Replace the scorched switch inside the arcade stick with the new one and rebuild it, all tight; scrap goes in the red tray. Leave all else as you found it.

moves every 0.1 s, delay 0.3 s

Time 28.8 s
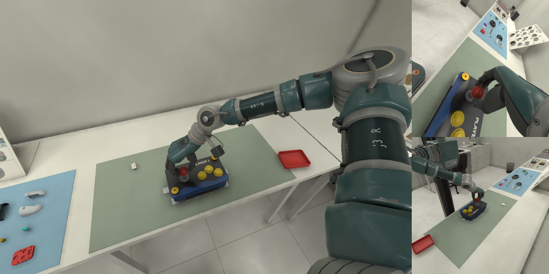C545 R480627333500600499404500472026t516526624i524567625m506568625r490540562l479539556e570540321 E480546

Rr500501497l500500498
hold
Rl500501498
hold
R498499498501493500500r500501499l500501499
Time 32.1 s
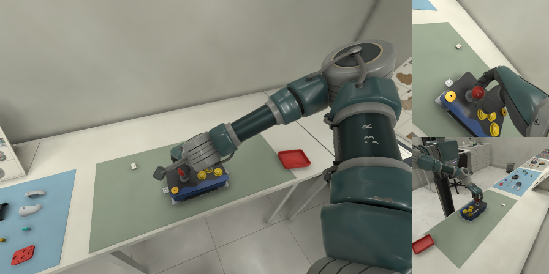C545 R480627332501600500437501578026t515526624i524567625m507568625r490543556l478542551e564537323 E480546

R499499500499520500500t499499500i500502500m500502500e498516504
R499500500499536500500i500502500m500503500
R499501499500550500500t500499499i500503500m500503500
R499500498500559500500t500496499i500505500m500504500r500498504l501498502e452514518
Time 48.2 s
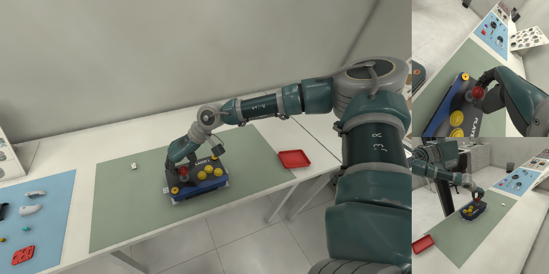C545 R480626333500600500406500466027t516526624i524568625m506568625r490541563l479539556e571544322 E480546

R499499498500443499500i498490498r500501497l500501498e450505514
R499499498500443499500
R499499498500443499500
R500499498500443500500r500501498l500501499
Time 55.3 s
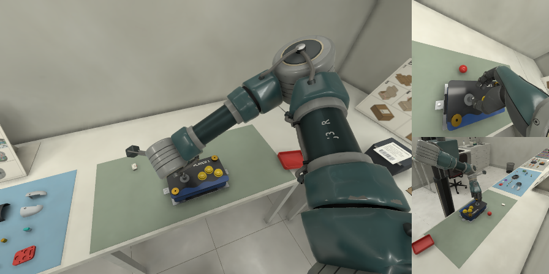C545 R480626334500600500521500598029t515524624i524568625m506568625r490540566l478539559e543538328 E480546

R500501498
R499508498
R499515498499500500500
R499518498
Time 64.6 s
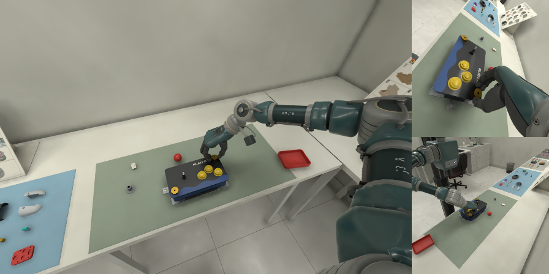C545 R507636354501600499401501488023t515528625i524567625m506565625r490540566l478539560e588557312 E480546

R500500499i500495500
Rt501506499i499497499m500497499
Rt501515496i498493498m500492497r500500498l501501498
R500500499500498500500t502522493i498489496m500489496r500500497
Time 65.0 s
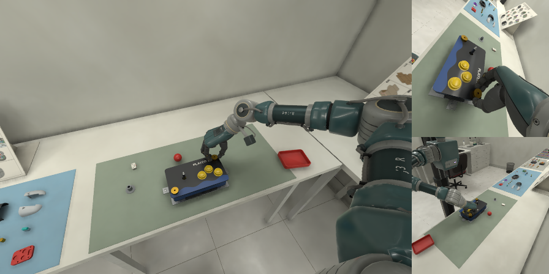C545 R507635354501600499401501488020t515527625i524562626m506563626r490540566l478539560e588557312 E480546

R500500499500487500500t502519494m500491496r500500497l501500497
R500499499500473500500t501517494i498490496r500500497l501500497
R499500499500457499500r500500497
R499500498500445500500t500518494i498489496r500500497l500500498
R499499499500439500500r500500497l500500498
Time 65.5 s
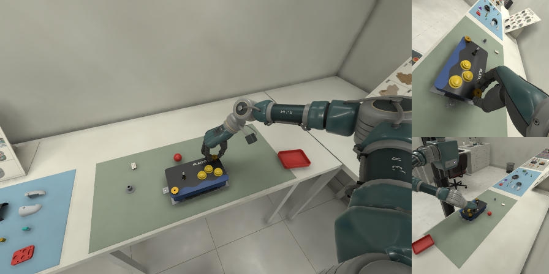C545 R507636354501600499403501476016t516530624i524562626m506561625r490540563l479539557e587557313 E480546

R499499499500438500500t501521493i498488496m499490496l500500498e447501524
R499499499500438500500t501523492i498487496m499489495r500501497l500501498
R499499499500438499500t501524491l500501498
R499499499500438499500
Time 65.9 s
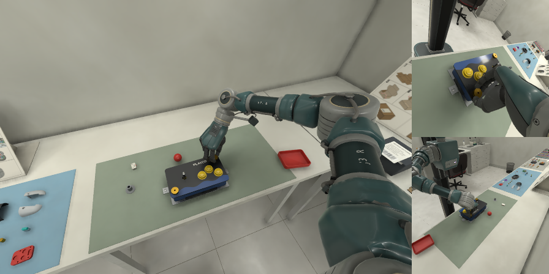C545 R507636354501600499447500415016t515530624i524562625m506561625r490540560l479539554e572561321 E480546

R499499499500437499500m500489495r499501499l500501499
R499499499500437500500
R499499499501438500500
R500499499501438500500i497486495r500502499l500501499e493484502
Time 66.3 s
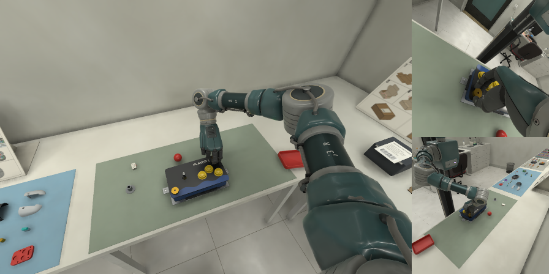C545 R507635354500600499530499405016t515531624i524562625m506561625r490541557l479540552e554560328 E480546

R500499499501437500500
R499499499501437500500
R499499499500438500500
R499499499500438500500e519482495
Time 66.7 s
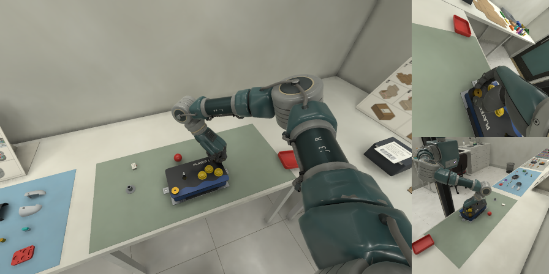C545 R508636354501600499593499463016t515530624i524562625m506561625r490542556l478542551e548556329 E480546

R499499499500438500500
R499499499500438500500e540492488
R499499499500439500500
R499499499500439500500e557508478
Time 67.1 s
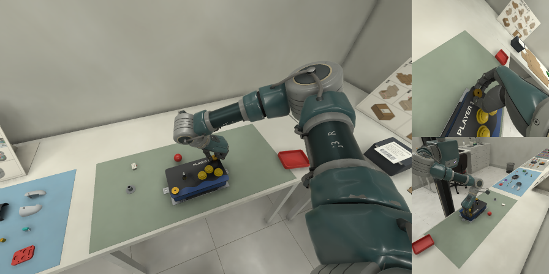C545 R507636354501600499587500549016t515530624i524561625m506561625r490543556l478542551e553548328 E480546

R499499498500439500500e561513472
R500499498500439500500e558511468
R500499499500441500500
R499499499500450501500e533503476
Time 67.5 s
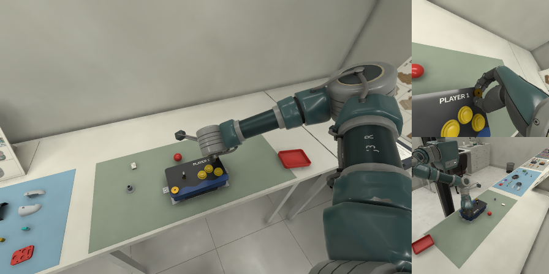C545 R507635354501600498519501598016t514530624i524561625m506561625r490543556l478542551e571546322 E480546

R499499499500461501500t502519494i498490496m499490496e521509483
R499499499500477501500t501507498i499496499m500496499
R499499499500492500500t500499500i500501500m500501500
R500499499500510500500i500501500
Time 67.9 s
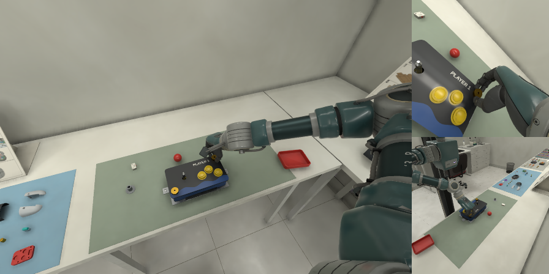C545 R507636353501600499446502584016t514530624i524561625m506561625r490543556l478542551e589550311 E480546

R499500499500526500500t500499500i500502500m500502500
R500500499500542500500t500499500i500502500m500502500
R499500499500555500500t500496500i500506500m500505500r500500501l500500501
R499500499501561499500t501496500m500505500r500500503l500498504
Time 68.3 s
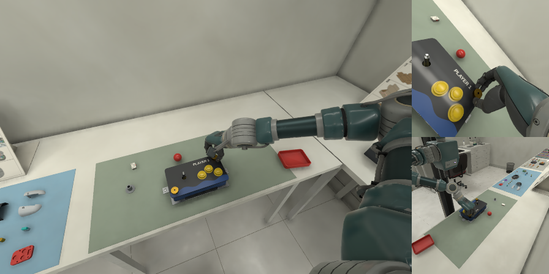C545 R507635353501600499443501582020t514528624i524563625m506563625r490543556l478542551e592551309 E480546

R499500499501562499500t501498500r500499503l500499503
R500500499500562499500m500501500r500498506l500499504
R500499499500563499500r500498505l500500503
R499499498500563499500r500500504l501498504e455513517
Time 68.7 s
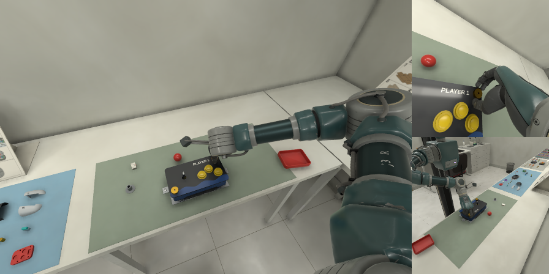C545 R507635354500600499515501599029t514524624i524569625m506569626r490543558l478541553e582556317 E480546

R499500498500562498500r500500502e455496515
R499500498499562499500r500500502l501499503e454476514
R500498499500562499500e462477510
R500498499500563499500e472487506
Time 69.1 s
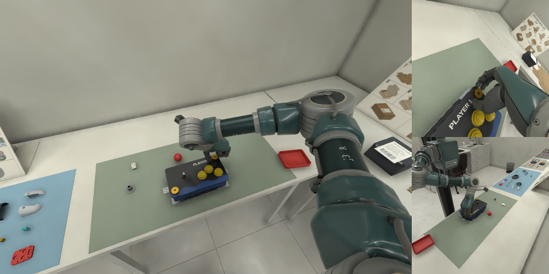C545 R507636354500600499586500551030t515524624i524569626m506569626r490541564l478539558e564562325 E480546

R500498499500563500500
R499499500500562500500e494508501
R500500499500561500500r500499501
R500499499501561500500
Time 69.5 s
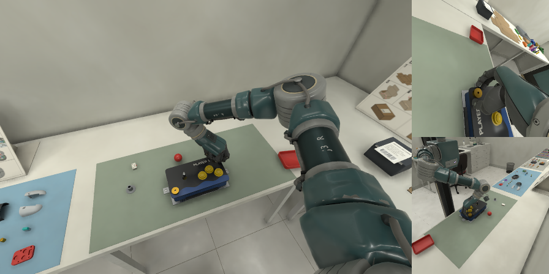C545 R508636354501600499594499466030t515524624i524569626m506569625r490541565l479539560e549555329 E480546

R500499499501562500500
R500500499500562500500
R500500498500562500500
R500500499501562500500
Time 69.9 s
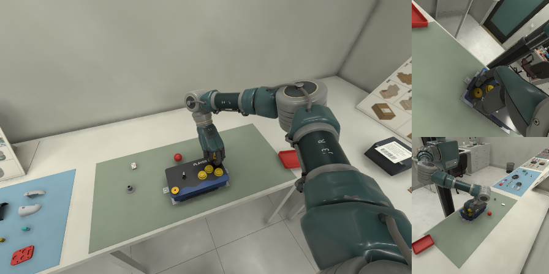C545 R507635354501600500535499406030t515524624i524569626m506569625r490540566l479539560e550558328 E480546

R500499498501561500500
R500499498501561501500
R500499498501560501500t500502500i499497500m500497500
R500499499501552501500t500504500i499494500m500495500
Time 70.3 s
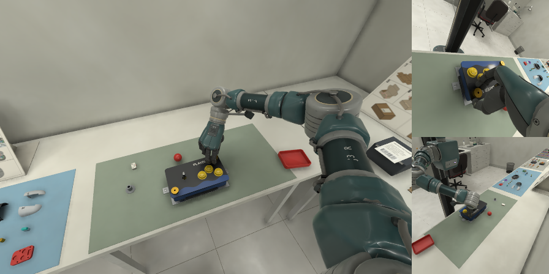C545 R507635354502600499450500414030t515524624i524569626m506569625r490540566l479539560e566560324 E480546

R499499499501540500500t500504500m500495500
R498499498501523500500t500504500i500494500m500495500
R498499498501509501500t500504500i500499500m500494500
Rt500499500m500494500
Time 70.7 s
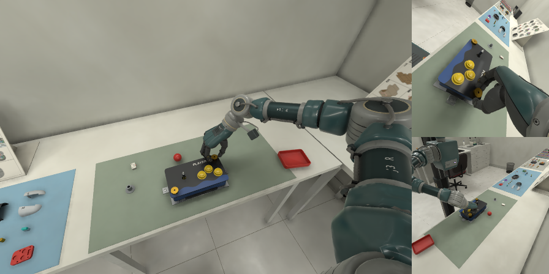C545 R507635354501600499403501474023t515527624i523565626m506565626r490540566l479539560e584559315 E480546

Rt501505499i500496499m500498499r500500499
R500500498500498499500t502514496i499491498m500495497r500500497l500500498
R500500498500488499500t501512497i499494498m500497497l501500497
R500500499500474500500t501512497i499494498m500495497r500500497
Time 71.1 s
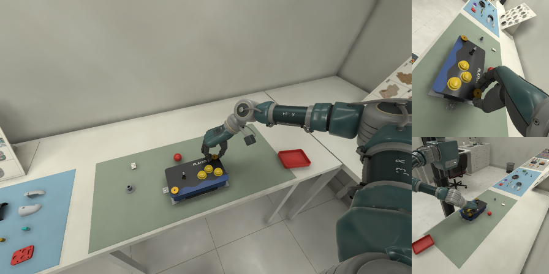C545 R507635354500600499401500488020t515527625i524564626m506561626r490540566l479539560e588558312 E480546

R500500499500458500500t501512497i499493498r500500497l501501497e470506520
R499500499500446500500t501513497m499494498r500500497
R499500498500440500500t501513496i499492497r500500497l500500498
R499500498500438500500i499491497m500493497r500500497l500500498
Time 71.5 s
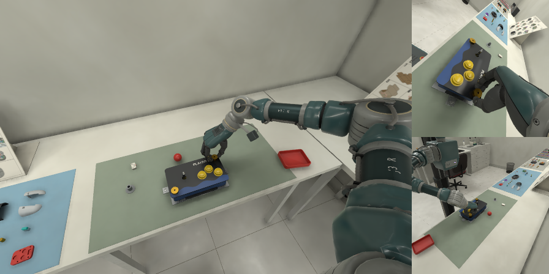C545 R507635354501600499407501464017t515530624i524562626m507562625r490540563l479539557e585559314 E480546

R500499499500438499500t500516495i498491497m500493497l500500498
R500499499500438499500t500517495i498491497r500501498l500501498
R500499499500438499500t500516495r500501498l500501498e458493512
R499499499500437499500
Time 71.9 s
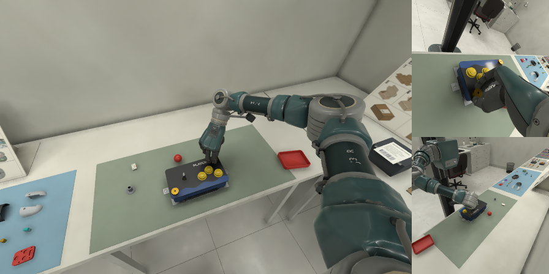C545 R507637354500600500464500407017t516530624i524562625m506561625r490540559l479540554e568563323 E480546

R499499499500437499500r499501499l500501499
R500499499500438500500
R500499499501438500500
R499499500501438500500r500502499
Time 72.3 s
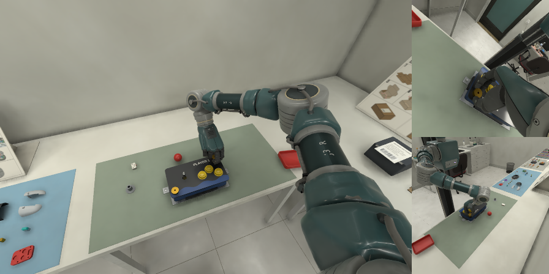C545 R507635354501600499549499413017t515530624i524562625m506561625r490541557l479541552e551559328 E480546

R499499500500438500500e505481499
R499499500500438500500
R499499499500438500500
R499499499500438500500
